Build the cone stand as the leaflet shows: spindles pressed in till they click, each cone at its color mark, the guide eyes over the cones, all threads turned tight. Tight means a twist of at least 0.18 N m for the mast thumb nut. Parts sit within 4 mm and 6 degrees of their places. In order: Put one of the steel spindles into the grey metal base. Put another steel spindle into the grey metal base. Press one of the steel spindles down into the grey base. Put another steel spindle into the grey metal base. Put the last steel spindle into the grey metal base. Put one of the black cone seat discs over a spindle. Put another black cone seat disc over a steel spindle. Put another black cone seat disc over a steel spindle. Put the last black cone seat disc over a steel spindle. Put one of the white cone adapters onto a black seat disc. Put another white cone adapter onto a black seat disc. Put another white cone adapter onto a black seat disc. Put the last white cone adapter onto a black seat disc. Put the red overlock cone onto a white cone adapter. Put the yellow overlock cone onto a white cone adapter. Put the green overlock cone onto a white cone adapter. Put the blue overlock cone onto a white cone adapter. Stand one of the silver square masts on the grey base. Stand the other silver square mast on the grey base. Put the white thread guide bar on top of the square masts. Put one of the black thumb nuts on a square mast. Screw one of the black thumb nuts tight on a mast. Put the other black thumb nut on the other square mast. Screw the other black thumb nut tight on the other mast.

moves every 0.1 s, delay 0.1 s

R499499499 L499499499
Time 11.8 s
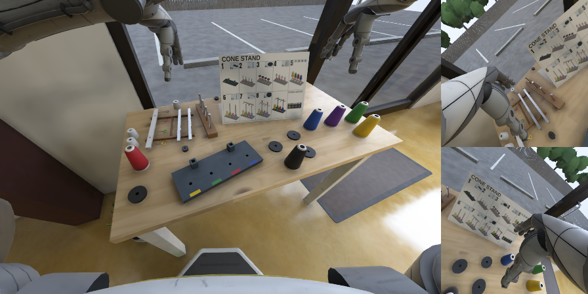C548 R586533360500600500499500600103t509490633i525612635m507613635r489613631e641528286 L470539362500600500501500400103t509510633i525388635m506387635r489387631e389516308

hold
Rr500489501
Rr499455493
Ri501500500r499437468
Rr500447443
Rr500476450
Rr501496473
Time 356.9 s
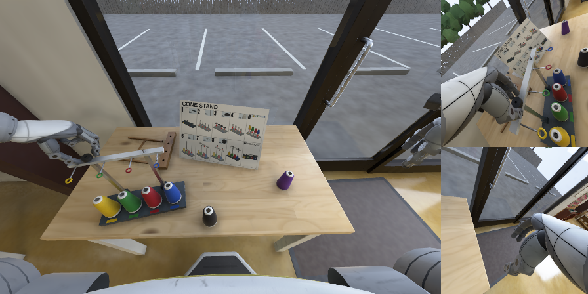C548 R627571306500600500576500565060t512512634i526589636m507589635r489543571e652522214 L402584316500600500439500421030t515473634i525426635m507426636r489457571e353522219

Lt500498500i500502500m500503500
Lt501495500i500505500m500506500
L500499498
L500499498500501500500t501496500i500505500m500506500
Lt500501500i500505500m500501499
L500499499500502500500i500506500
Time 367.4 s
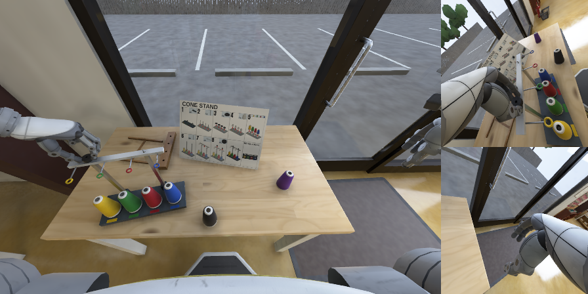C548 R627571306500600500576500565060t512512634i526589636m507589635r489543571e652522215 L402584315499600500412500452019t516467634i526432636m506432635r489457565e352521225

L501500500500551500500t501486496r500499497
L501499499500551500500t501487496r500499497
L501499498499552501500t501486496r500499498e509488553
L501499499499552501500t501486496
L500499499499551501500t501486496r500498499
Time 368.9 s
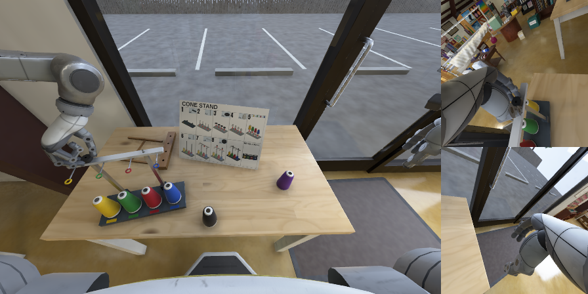C548 R627571306500600499576500565060t512512634i526589636m507589635r489543571e651522214 L402584315500600499574500567019t516467634i526432635m507432635r489453560e366506277

L499499499501551500500t501487497e494495483
L499499499501551500500t501486497
L499499499501552500500t501486497
L500499499501552500500t501486496
L500499499501551500500t501486496
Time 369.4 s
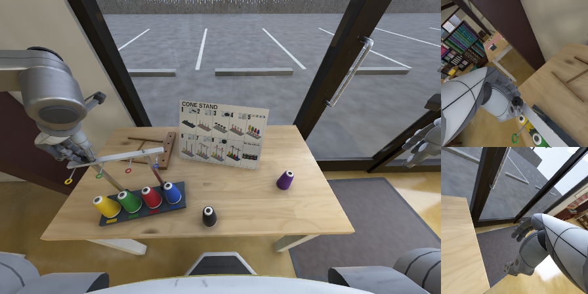C548 R627571306500600500576500565060t512512634i526589636m507589635r489543571e651522214 L402584315500600499597499477019t516467634i526432635m506432635r489453560e362506266

L499499499501551500500t501486496
L499499499502552499500t501487496
L499499499502552499500t501487496
L499499499502550499500t501487496e494531435
L499499499501548499500t501486496
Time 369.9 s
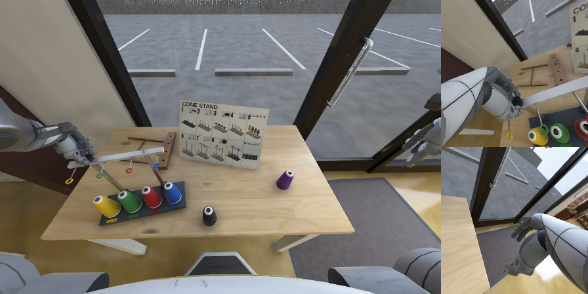C548 R627571306500600500576500565060t512512634i526589636m507589635r489543571e652522214 L402584315499600498537499407019t516467634i526432635m506432635r489453560e353517234

L500499500502539498500t501486496
L499498500502528498500t501486496
L499498500502515499500t501486496
L500499500501505499500t501486496
L500499499t501486496
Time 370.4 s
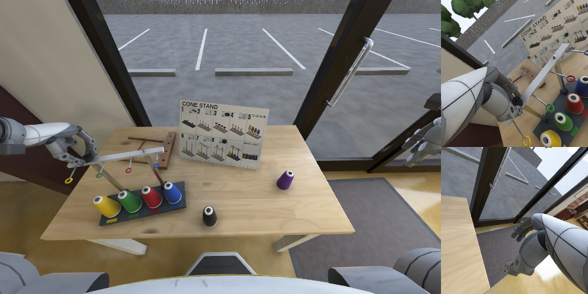C548 R627571306500600499576500565060t512512634i526589636m507589635r489543571e652522214 L402584316499600500484500401019t516467634i526432635m506432635r489453560e353524218

Lt501486496
Lt500489497i499506498m500505498
L500499499501497500500t500496499i500502499m500502499
L500499499500494500500t500501500i500499500m500499500
L501499498500490500500
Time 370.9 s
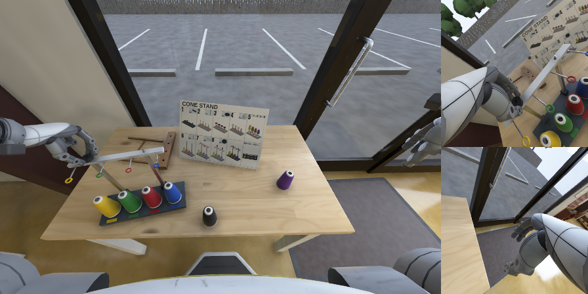C548 R627571306500600500576500565060t512512634i526589636m507589635r489543571e652522214 L402584316500600500486500401020t516468634i526432635m507432635r489453560e353524218

L501500498500485500500i500499500m500499500
L501500498500472500500t500501500i500499500e498494518
L500500499500459500500t500502500i500497500m500497500
L500499501500452501500t499504500i500496500m500496500
L500498501500449501500r500501501
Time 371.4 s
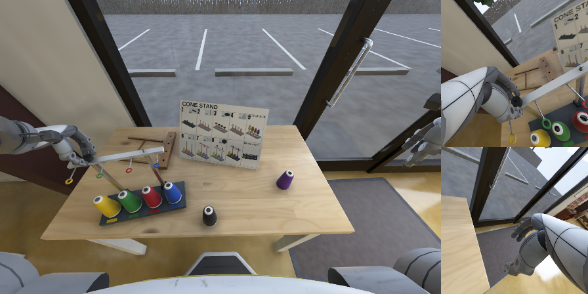C548 R627571306500600500576500565060t512512634i526589636m507589635r489543571e652522215 L402585315501600500537499407025t515470634i526429636m507429636r489453560e352521226

L501498500500448501500t500501500r500502505
L501499499499448502500i499500500r500501506e520471575
L500499499499448502500r500501506
L500499499499448501500r500501505
L500500499499449501500r500502504e520492546
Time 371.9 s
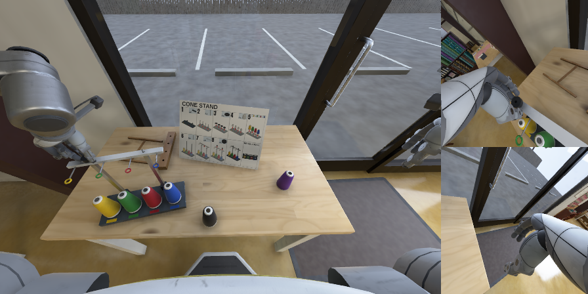C548 R627571306500600500576500565060t512512634i526589636m507589635r489543571e651522214 L402584315501600501598500479030t515472634i525426636m507426636r489455567e359507260

L500500499498449501500r500501503
L500499498499449500500
L499500498499448500500r500500501e507504518
L499500499499448500500
L500500499500448499500
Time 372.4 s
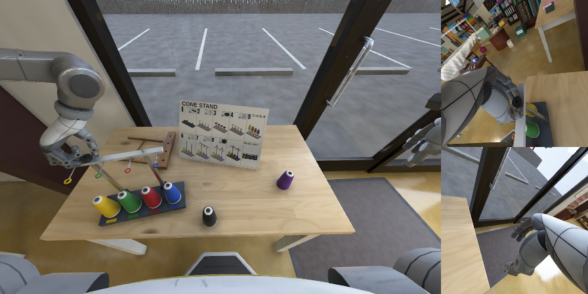C548 R627571306500600500576500565060t512512634i526589636m507589635r489543571e651522214 L402584315499600500573500569030t515472634i525427635m507426636r489457571e366506276

L499500499500449499500
L499500499500449499500e492507491
L499500499500448499500
L499500499500448499500
L499500499501448499500
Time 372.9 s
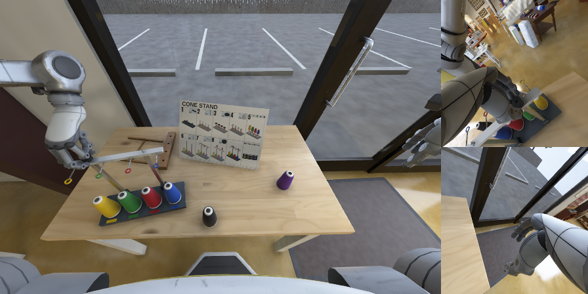C548 R627571306500600500576500565060t512512634i526589636m507589635r489543571e651522214 L402584315499600500484500599030t515472634i525427635m507426636r489457571e363510273

L500499499501448499500e486505467
L500499498501448498500
L500499499501449499500
L499499499501448499500
L499499499502448499500
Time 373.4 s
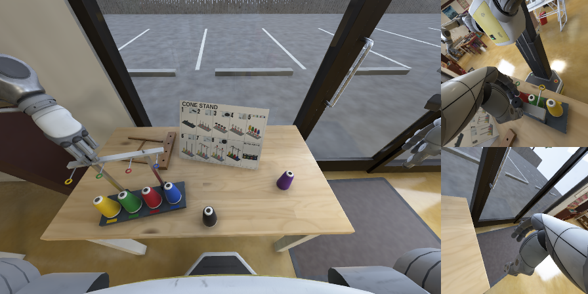C548 R627571306500600500576500565060t512512634i526589636m507589635r489543571e652522214 L402584315498600499410499543030t515472634i525427635m507426636r489457571e356514255

L499499499502448499500
L500499499502448499500
L500499499502448499500e499513452
L500498499502449499500
L501498499502458499500
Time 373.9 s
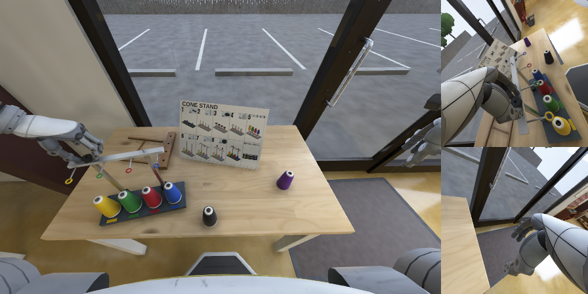C548 R627571306500600500576500565060t512512634i526589636m507589635r489543571e652522214 L402585315499600499414498449030t515472634i525427635m507426636r489457571e352520229

L501498499502470499500
L500498500501484500500
L500499500501494500500
hold
hold
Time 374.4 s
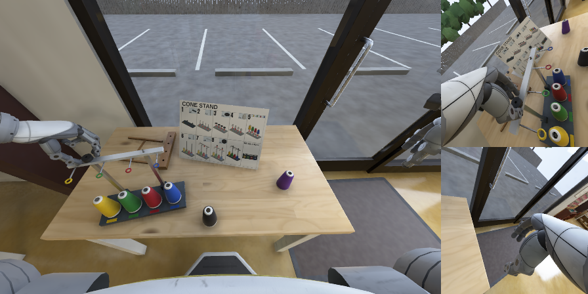C548 R627571306500600499576500565060t512512634i526589636m507589635r489543571e652522214 L402584316500600500440500420030t515472634i525427635m507426636r489457571e353521220

hold
hold
Lt501497500i500503500m500503500
L500499499500501500500t501495500i500505500m500506500
Lt501495500i500505500
Lt501496500i500505500m500506500
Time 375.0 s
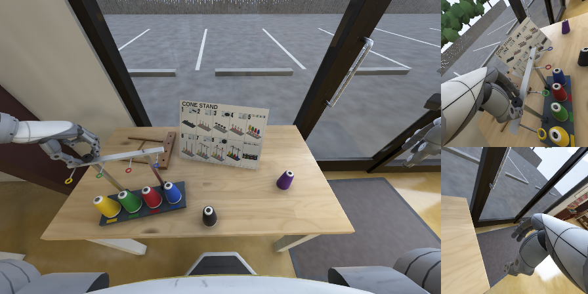C548 R627571306500600500576500565060t512512634i526589636m507589635r489543571e652522214 L402584316500600500439500421024t515470634i525429636m507429636r489457571e353521219

L500499499500501500500t500499500i500501500m500501500
L500499499500503500500t501493498i500503499m500503498r500500499
L499500499500505500500t501487496i499505498m500505497r500500497
L499499499500506500500t501484496i499507498m500507497
L500499499500510500500t501486496i499507498r500500497
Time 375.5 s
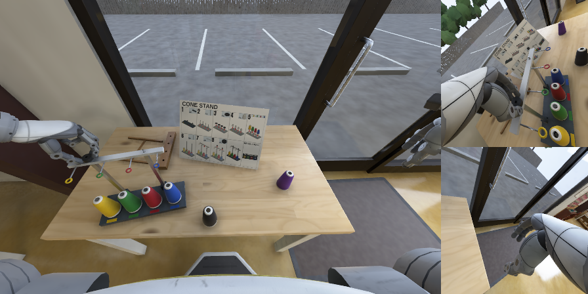C548 R627571306500600500576500565060t512512634i526589636m507589635r489543571e652522214 L402584316500600500436500423020t516468634i526431636m507432635r489457570e353521220

L500499498500517500500t501486496i499508498r500500497
L500499499500531500500t501486496r500500497
L500499499500544500500t501486496m500507497r500500497
L500499500500550500500t501486496r500499497
L501499500499551500500t501486496r500499497
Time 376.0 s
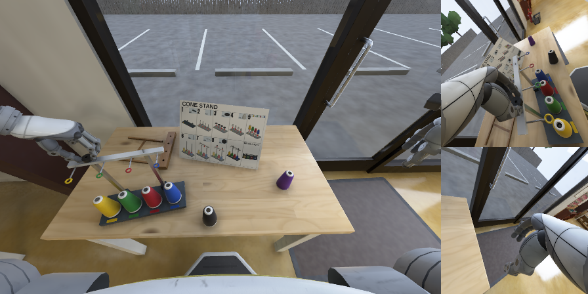C548 R627571306500600500576500565060t512512634i526589636m507589635r489543571e652522215 L402584315500600500408500461019t516467634i526431636m507432635r489457565e352520229

L501499499499551500500t501486496r500499497e506488553
L501499499499551501500t501486496r500499498
L501499499500551501500t501486496
L501499498499552501500t501486496r500498499
L500499499499552501500t501486496
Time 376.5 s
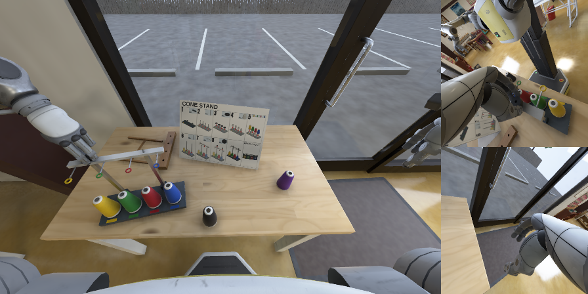C548 R627571306500600500576500565060t512512634i526589636m507589635r489543571e652522214 L402584315500600501411500545019t516467634i526431636m507432635r489455561e356514255

L500499499500551501500t501486496e516491540
L501499499500551502500t501486496m500507498
L501499499500552502500t501486496
L500499499500552502500t501486496e514491523
L500499499500551502500t501486496
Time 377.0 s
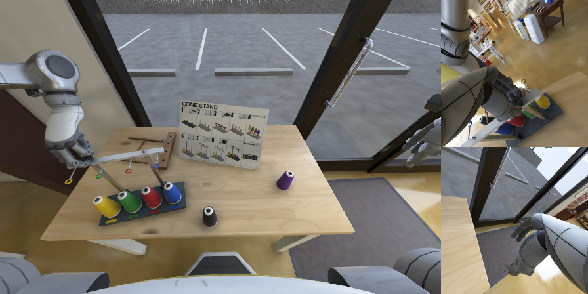C548 R627571306500600500576500565060t512512634i526589636m507589635r489543571e651522214 L402584315501600501496500600019t516467634i526431636m507432635r489453560e363510273

L500499499500551501500t501486496
L499499499500551501500t501486496e506492504
L499499499501552501500t501486496
L500499499501552501500t501486496
L500498499501551501500t501486496e495494485
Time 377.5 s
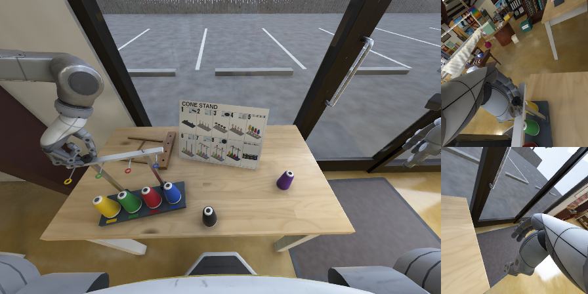C548 R627571306500600499576500565060t512512634i526589636m507589635r489543571e651522214 L402584315501600500580499560019t516467634i526431636m507432636r489453560e366506276

L499499499501551501500t501486496
L499499499501551501500
L500498499501551500500
L500499499501552499500
L499499499502552499500
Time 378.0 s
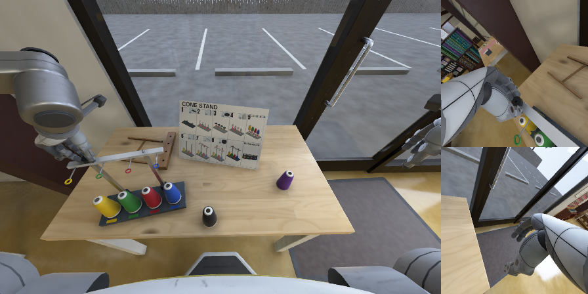C548 R627572306500600499576500565060t512512634i526589636m507589635r489543571e651522214 L402584315500600498595499468019t516467634i526431636m507432636r489453560e359507261

L499498498502551499500
L499498499502551499500e490531430
L499499499502551499500
L500499499502549499500
L499498500502539499500
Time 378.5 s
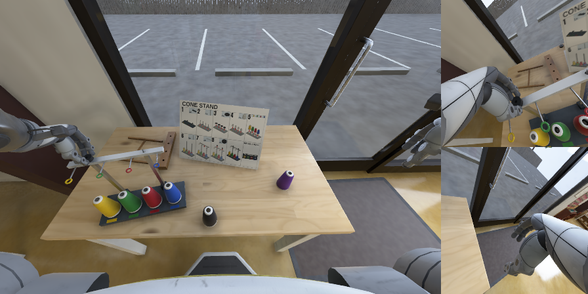C548 R627571306500600500576500565060t512512634i526589636m507589635r489543571e652522214 L402584315499600498528498404019t516467634i526431636m507432636r489453560e352520227

L499498501502528498500e501512481
L499498500501515498500
L500498499501505499500
hold
hold
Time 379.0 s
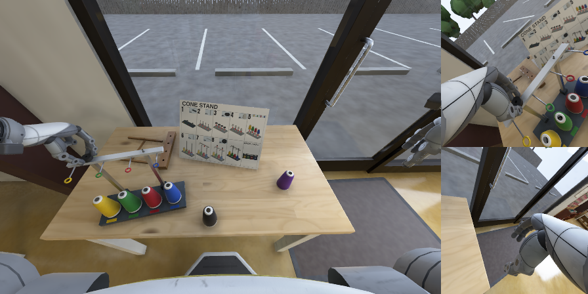C548 R627571306500600499576500565060t512512634i526589636m507589635r489543571e652522214 L402584316499600499484499401019t516467634i526431636m507432636r489453560e353525218

L500499499500497499500t501489497i499507498m499505498
L500499499500493500500t500496499i499503499m500502499
L500499499500489500500t500501500i500499500m501500500
L501499499500484500500m500499500
L501500498500471500500i500499500m500499500
